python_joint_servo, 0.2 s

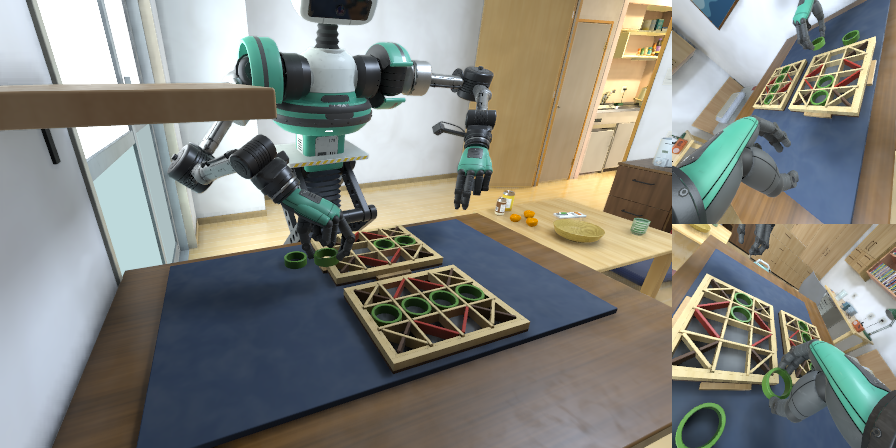R joints 24 41 -12 104 70 -74 -38, 499 -213 78, 5 6 -100, 53 84 8, 42, tips 15 18 124, 24 76 126, 6 75 125, -10 41 57, -22 41 51. L joints 85 77 -95 123 78 -35 0, 447 187 101, 5 -6 -100, -67 73 -8, 37, tips 15 -21 124, 24 -73 126, 6 -73 125, -10 -40 66, -21 -39 60. Torso joints 234. Base. Camera 1019 -441 384, -83 40 -40, 44 90 -1
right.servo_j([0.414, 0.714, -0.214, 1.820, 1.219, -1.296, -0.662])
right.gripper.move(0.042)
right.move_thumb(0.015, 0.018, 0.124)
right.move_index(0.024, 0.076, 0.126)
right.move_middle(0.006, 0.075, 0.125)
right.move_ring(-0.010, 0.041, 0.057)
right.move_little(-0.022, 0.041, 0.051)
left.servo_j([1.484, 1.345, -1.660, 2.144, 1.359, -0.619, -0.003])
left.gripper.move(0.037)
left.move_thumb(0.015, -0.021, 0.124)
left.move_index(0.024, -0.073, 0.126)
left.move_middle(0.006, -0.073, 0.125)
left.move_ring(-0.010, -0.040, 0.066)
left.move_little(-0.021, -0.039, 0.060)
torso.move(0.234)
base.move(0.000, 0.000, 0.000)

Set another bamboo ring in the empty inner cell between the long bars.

right.servo_j([0.335, 0.685, -0.240, 1.967, 1.101, -1.231, -0.495])
right.gripper.move(0.027)
right.move_thumb(0.016, 0.033, 0.122)
right.move_index(0.023, 0.067, 0.124)
right.move_middle(0.007, 0.068, 0.124)
right.move_ring(-0.010, 0.042, 0.057)
right.move_little(-0.021, 0.041, 0.051)
left.move_index(0.024, -0.073, 0.125)
left.move_ring(-0.010, -0.040, 0.067)
left.move_little(-0.021, -0.039, 0.059)
